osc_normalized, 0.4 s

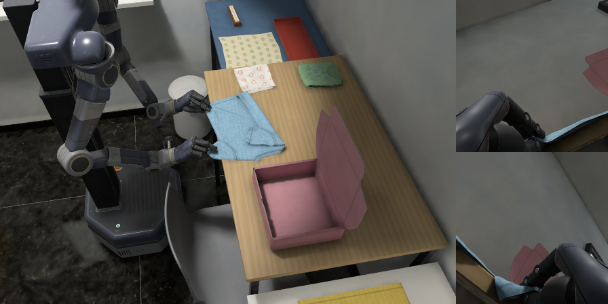R 408 -299 872, 94 -25 -23, 24 0 97, 0, tips 15 38 125, 24 48 125, 7 50 126, -10 40 58, -21 41 52. L 416 -81 870, 90 -37 -22, -24 0 -97, 0, tips 16 -39 125, 25 -49 125, 6 -46 125, -10 -43 56, -22 -42 51. Base. Camera 318 -1222 1996, 10 62 -78, 99 -17 -1

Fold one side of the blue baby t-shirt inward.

[0.033, 0.007, 0.137, 0.006, 0.283, 0.134, 1.00, 0.000, 0.000, 0.000, 0.000, 0.000, 0.000, 0.000, 0.000, 0.000, 0.002, 0.005, -0.006, -0.002, 0.006, -0.003, 0.010, 0.003, 0.056, 0.012, 0.280, 0.013, 0.99, 0.000, 0.000, 0.000, 0.000, 0.000, 0.000, 0.000, 0.000, 0.000, 0.000, 0.000, 0.000, 0.000, 0.000, 0.000, 0.000, 0.000, 0.000]
